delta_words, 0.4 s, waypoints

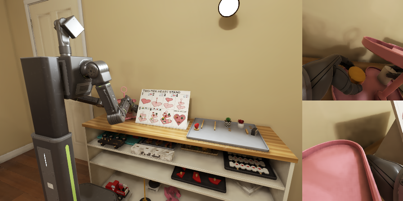R -161 401 1362, -26 69 68, 96 14 22, 37, tips 13 14 104, 20 64 106, 5 65 106, -9 36 47, -18 35 43. L -302 407 1414, 80 52 -29, -32 -3 -95, 41, tips 12 -11 104, 20 -65 105, 5 -65 105, -9 -36 47, -18 -35 42. Base. Camera 463, 0 22 98, 100 2 0

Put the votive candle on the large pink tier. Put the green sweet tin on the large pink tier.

R right 0 tipaway 0 open 5t500497500i500503500m500503500r500500500l500500500 L down 1 tipaway 0 open 5t500503500i500497500m500497500r500500500l500500500 B500500500
